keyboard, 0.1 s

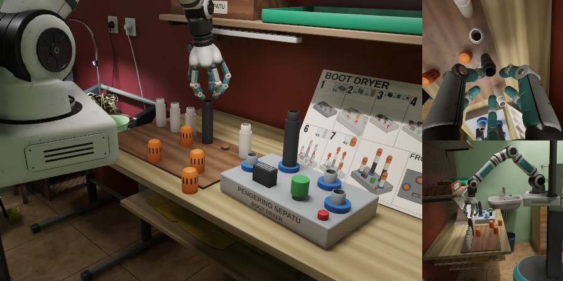R -2 308 1187, 13 98 11, 89 -7 -45, 51, tips 0 -33 147, 32 -10 147, 20 27 147, -20 27 147, -32 -11 147. Base. Camera 1254, 0 37 93, 100 -1 0

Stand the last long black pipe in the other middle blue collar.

> a2 f3 w3
